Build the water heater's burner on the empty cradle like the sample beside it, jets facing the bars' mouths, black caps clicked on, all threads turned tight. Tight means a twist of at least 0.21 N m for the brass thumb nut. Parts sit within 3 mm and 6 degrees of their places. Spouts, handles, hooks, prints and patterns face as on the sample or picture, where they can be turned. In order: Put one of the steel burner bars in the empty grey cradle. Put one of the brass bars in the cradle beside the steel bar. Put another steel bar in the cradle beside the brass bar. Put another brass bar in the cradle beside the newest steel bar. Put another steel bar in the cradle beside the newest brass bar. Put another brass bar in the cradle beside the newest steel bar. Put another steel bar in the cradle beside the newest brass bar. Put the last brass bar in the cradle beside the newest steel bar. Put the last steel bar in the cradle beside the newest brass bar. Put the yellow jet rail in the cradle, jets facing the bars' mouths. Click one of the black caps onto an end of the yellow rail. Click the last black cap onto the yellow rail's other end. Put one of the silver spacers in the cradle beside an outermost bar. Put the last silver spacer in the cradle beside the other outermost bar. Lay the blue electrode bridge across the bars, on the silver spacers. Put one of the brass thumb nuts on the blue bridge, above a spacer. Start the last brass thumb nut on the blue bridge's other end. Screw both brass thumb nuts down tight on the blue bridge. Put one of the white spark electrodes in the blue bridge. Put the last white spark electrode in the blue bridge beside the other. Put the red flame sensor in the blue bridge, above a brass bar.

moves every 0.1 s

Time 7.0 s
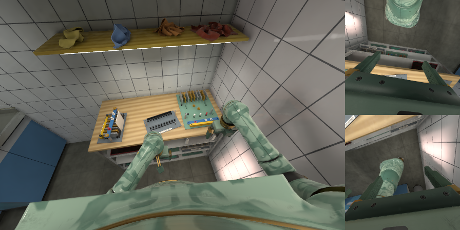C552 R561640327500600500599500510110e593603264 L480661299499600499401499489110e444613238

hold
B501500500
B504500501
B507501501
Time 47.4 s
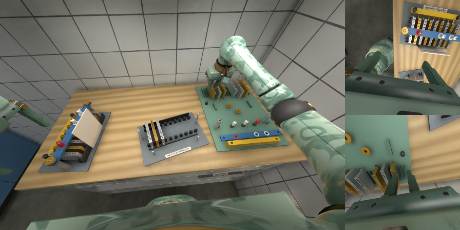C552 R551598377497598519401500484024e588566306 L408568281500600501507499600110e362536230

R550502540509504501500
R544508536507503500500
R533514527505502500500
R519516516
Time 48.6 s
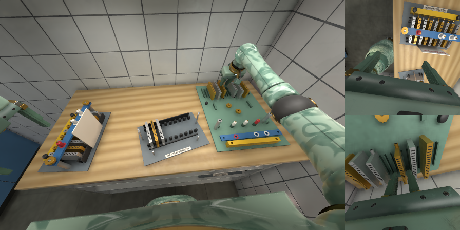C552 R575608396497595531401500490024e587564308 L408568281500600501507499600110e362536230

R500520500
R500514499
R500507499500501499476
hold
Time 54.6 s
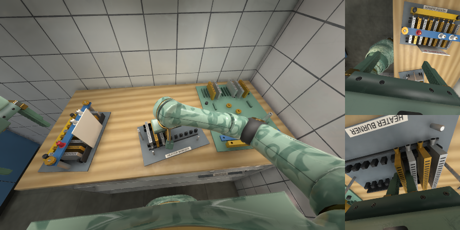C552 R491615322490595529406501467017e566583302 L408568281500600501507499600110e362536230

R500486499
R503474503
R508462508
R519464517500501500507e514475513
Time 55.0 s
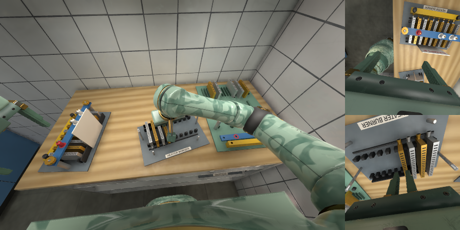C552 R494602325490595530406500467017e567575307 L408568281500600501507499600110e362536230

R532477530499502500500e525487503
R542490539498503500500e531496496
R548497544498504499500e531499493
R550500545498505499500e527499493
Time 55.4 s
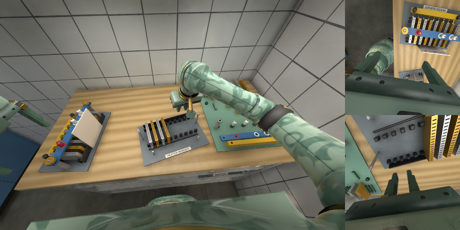C552 R509598340491596528404500471024e579572306 L408568281500600501507499600110e362536230

R550500546497506499500e522498494
R550500546497506499500
R550500546498505499500
R550500546498505499500
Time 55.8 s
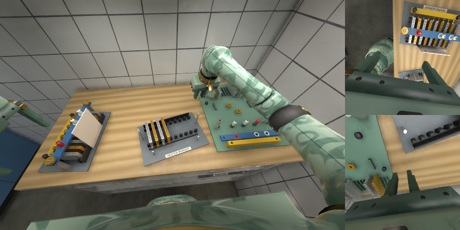C552 R534598362495597523402500479024e587570305 L408568281500600501507499600110e362536230

R550500546498505499500
R549499545498505499500
R549499545498505499500
R546503544499505499500
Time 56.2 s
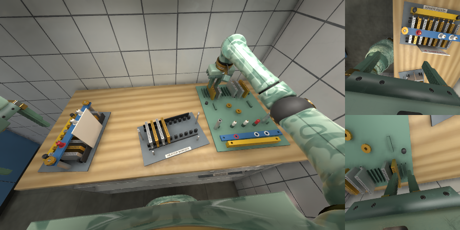C552 R555598382497598518401499487024e587564308 L408568281500600501507499600110e362536230

R541509540499504499500
R532514530
R519516518501501498500
R509513509
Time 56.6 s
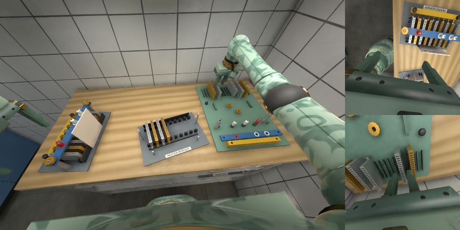C552 R567604393498599516401500490024e579557312 L408568281499600501507499600110e362536230

hold
hold
hold
R500500500
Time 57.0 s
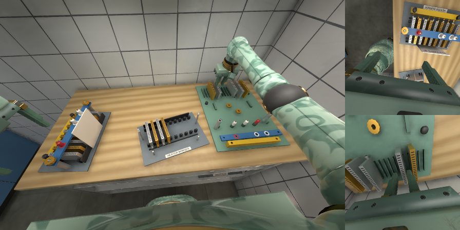C552 R567605394499598517401501490024e579557313 L408568281500600501507499600110e362536230

hold
hold
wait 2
R499499499
hold
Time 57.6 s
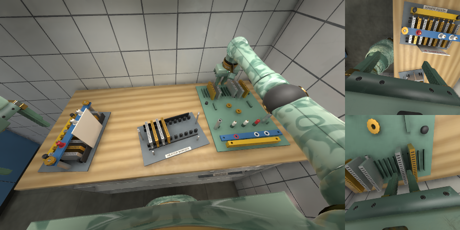C552 R567605394499598517401501490024e579557312 L408568281500600501507499600110e362536230

hold
hold
R500507499500500501500
R500515499
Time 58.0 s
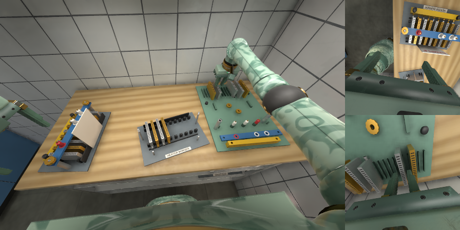C552 R567607393498598517401500490024e579558312 L408568281500600501507499600110e362536230

R500520499
R500519500
R501513500
R500507500501500500476
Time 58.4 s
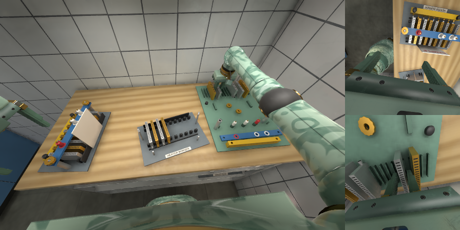C552 R567614393498598517401500490024e577560312 L408568281500600501507499600110e362536230

hold
hold
hold
R501498499
R501491499
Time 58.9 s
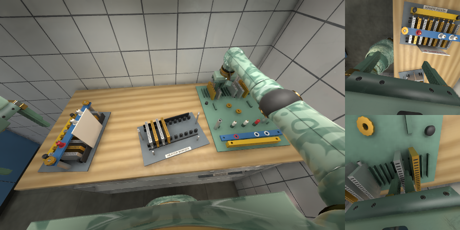C552 R567615393498598518401500490011e578561312 L408568281500600501507499600110e362536230

R500481499
R498467498
R494457495500501500500
R483460485499507500500
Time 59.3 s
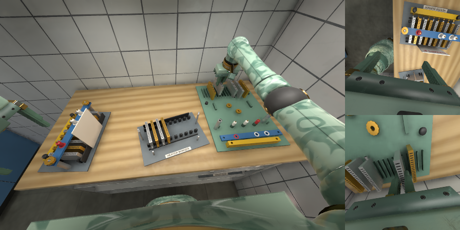C552 R566602392498598518400500490011e581558312 L408568281500600501507499600110e362536230

R473470474499515500500
R469482470499526500500
R470490471499534500500
R471493473499538501500
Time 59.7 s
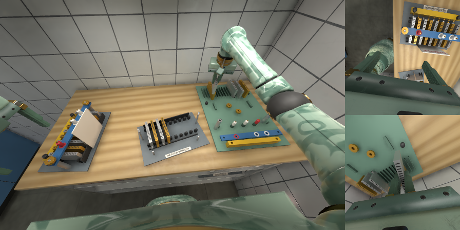C552 R554593381505598518403500526011e583562310 L408568281500600501507499600110e362536230

R472494473499539501500
R473494473499539500500
R473494473499539500500
R472494473499539500500
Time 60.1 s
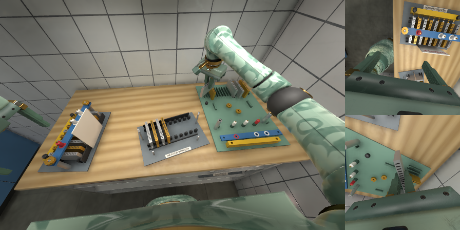C552 R544591371512598514428499570011e582558312 L408568281500600501507499600110e362536230

R472494473499540500500
R472493472499540501500
R472493472500539501500
R472493472500539500500
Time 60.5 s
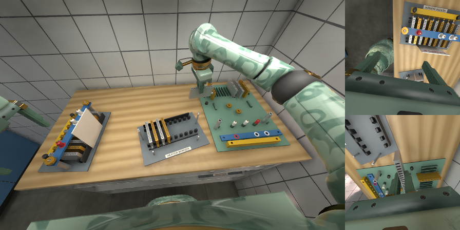C552 R530588358517598504486498599011e579547315 L408568281500600501507499600110e362536230

R471494472499539500500
R471494472499540501500
R471496472499540501500e487483503
R471499473499539501500e486488503
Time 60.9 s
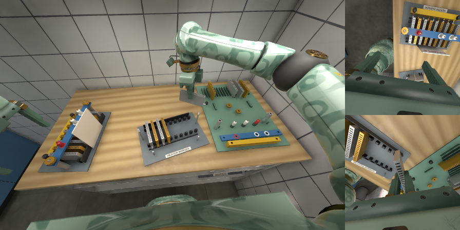C552 R518586346515599494544499590011e574537317 L408568281500600501507499600110e362536230

R470504473500539500500e487491502
R470513473500539500500
R470521473500537500500
R470528473500530501500
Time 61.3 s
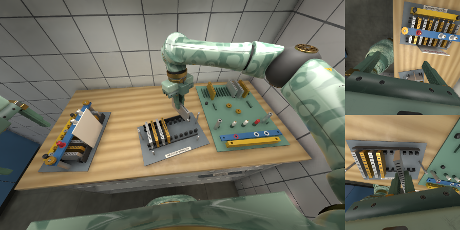C552 R505592335509599486586499552011e568535318 L408568281500600501507499600110e362536230

R471531474500521501500
R480526482500511501500
R491519491
R497510497
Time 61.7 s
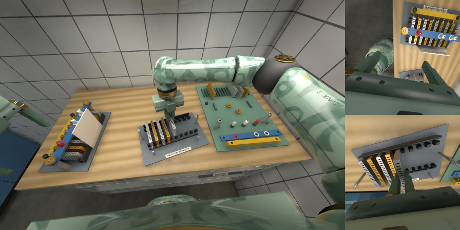C552 R496603327506599485594500533011e563541318 L408568281500600501507499600110e362536230

hold
R500500500
hold
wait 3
R501500500
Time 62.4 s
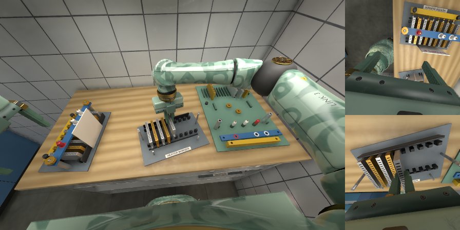C552 R496604327505599485594500534011e563542318 L408568281500600501507499600110e362536230

hold
hold
hold
R501503498
R501507498
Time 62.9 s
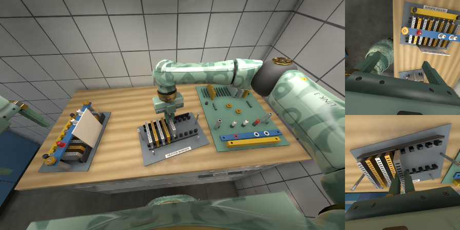C552 R496605327505599485594500534011e563543318 L408568281500600501507499600110e362536230

R500509498499501500500
R500510499
R500512500
R500513500
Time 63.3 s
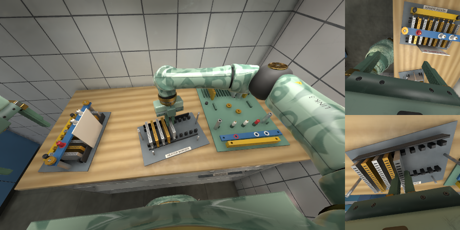C552 R496610326505599484594500533011e563546317 L408568281500600501507499600110e362536230

R500512499
R500510499
R500507499
R500504500
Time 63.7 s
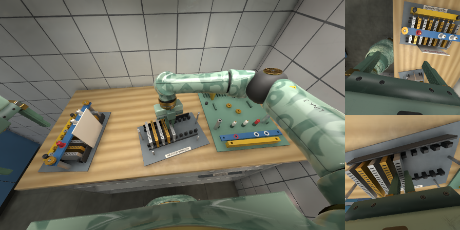C552 R496615326505599484594500533011e562549317 L408568281500600501507499600110e362536230

R500502500
hold
hold
R501500499500500500510
R500500499500500500506
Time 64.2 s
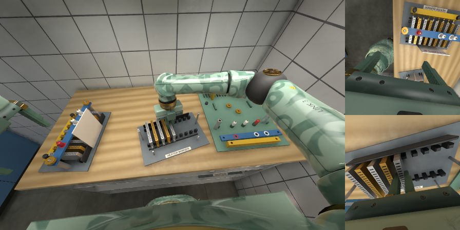C552 R496615326505599484594500533011e563549317 L408568281500600501507499600110e362536230

hold
hold
R501495500
R501486500
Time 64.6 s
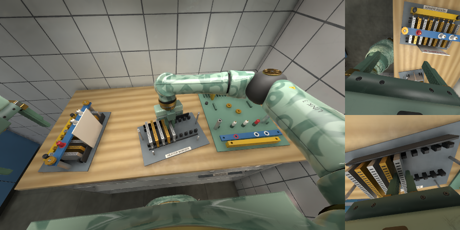C552 R496615326505599484594500533017e563549317 L408568281500600501507499600110e362536230

R503474503
R508462508e509478502
R518464518501501500507e516480501
R531477531503502501500
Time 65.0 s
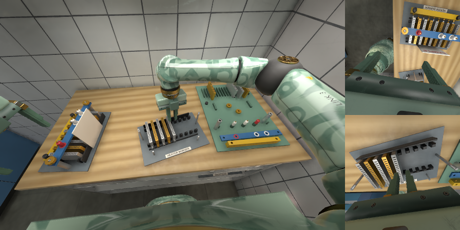C552 R500601330505599485595500532023e567540318 L408568281500600501507499600110e362536230

R540490542505504501500
R545496548508505502500
R546499549509505502500
R548501550509506502500
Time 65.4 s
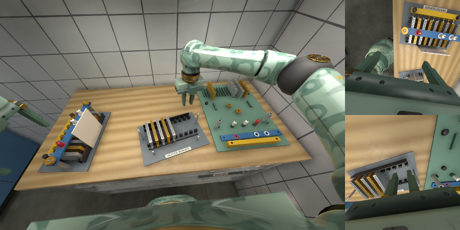C552 R519598350501600495597500526024e580540315 L408568281500600501507499600110e362536230

R547500550509506502500
R547500550509506501500
R547500550509506501500
R547500550510506501500
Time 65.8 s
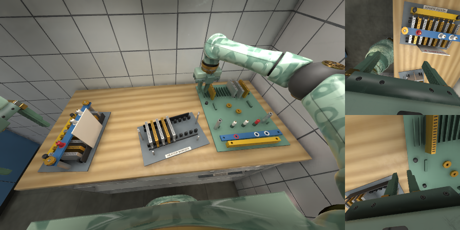C552 R539598372499600507599500517024e587542313 L408568281500600501507499600110e362536230

R545504548509506501500
R541510543507505501500
R531514533505503500500
R518517519
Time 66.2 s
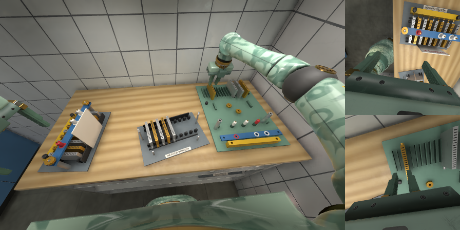C552 R555600389498599516599501510024e584545314 L408568281500600501507499600110e362536230

R508514509502500499500
R502506503
R500501500
hold
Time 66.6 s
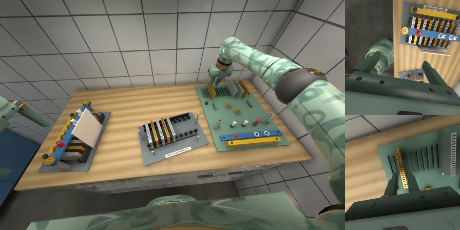C552 R559605393498598517599500510024e582547314 L408568281500600501507499600110e362536230

hold
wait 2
R499500500
hold
hold
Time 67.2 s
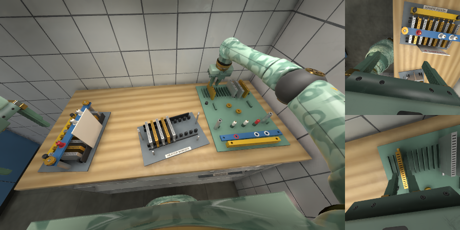C552 R559605393499598518599500510024e582547314 L408568281500600501507499600110e362536230

hold
R500506499
R500513499
R500518499
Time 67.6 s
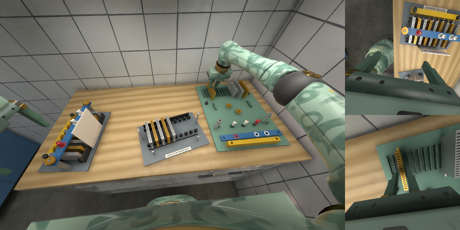C552 R559609393498598518599500510024e581548314 L408568281500600501507499600110e362536230

R500519500
R500514500
R500506499501500500476
R500502499
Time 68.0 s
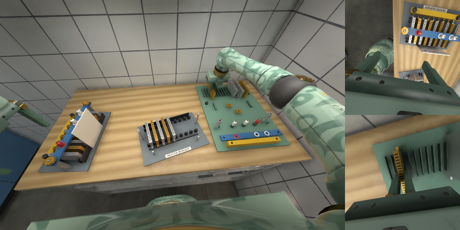C552 R558614393498598518599500510011e580551314 L408568281500600501507499600110e362536230

hold
hold
R500499500
R500492500
R499483498500499500500
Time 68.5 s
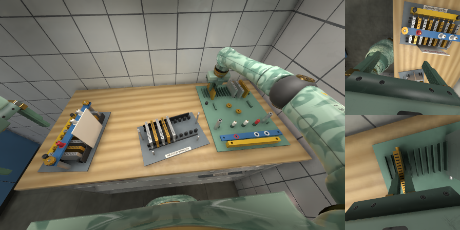C552 R558613393499598518599500510011e580551314 L408568281500600501507499600110e362536230

R494471492500498500500
R487464485500495500500
R480472478500483500500
R475486474499471501500
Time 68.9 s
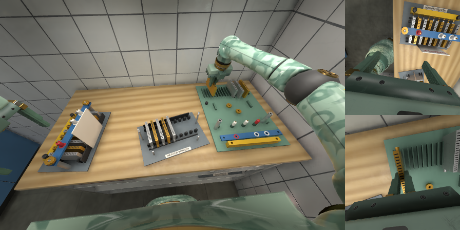C552 R555602388498598519599499517011e588546312 L408568281500600501507499600110e362536230

R475494474499464500500e512500495
R477496476499462500500e508500496
R478497477499461500500
R479497478500461500500
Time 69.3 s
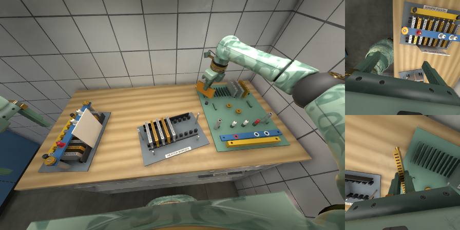C552 R543599377488598513571499571011e592547310 L408568281500600501507499600110e362536230

R480497478500461500500
R480497477499462500500
R480497477499462501500
R481497478500462501500
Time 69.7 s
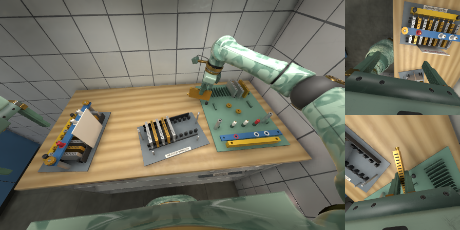C552 R534598367483598504520499598011e592549310 L408568281500600501507499600110e362536230

R481497478500462500500
R481498477500462499500
R481497477500462500500
R482497478500462500500
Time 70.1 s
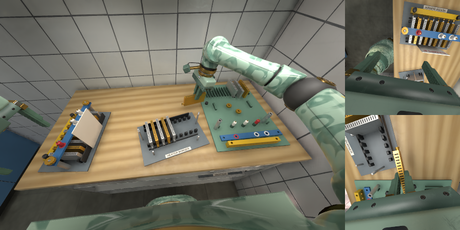C552 R527598358484599496470499595011e588551311 L408568281500600501507499600110e362536230

R482497478500462500500
R482497478499462500500
R482497478499462500500
R483497478500462500500
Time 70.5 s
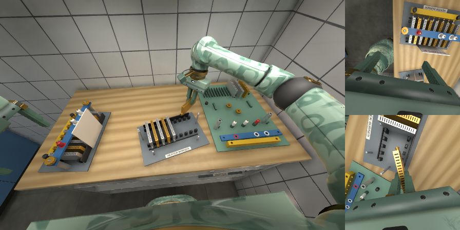C552 R519596349489599487422500563011e582552313 L408568281500600501507499600110e362536230

R483497478500462500500
R482497478500462500500
R482497479500462500500
R483499479500463500500
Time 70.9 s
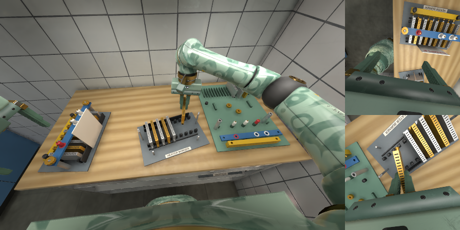C552 R512595339499599484400500509011e575553315 L408568281500600501507499600110e362536230

R481508477500469500500
R480517476500477500500
R485520483500488500500
R492518491
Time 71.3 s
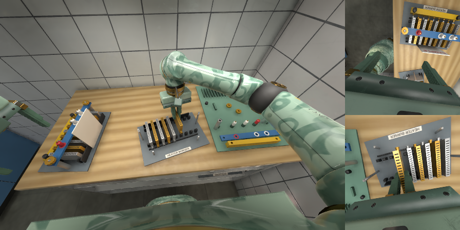C552 R503601329506599485406501467011e568558314 L408568281500600501507499600110e362536230

R498510497499500501500
hold
R500499500500500500500
hold
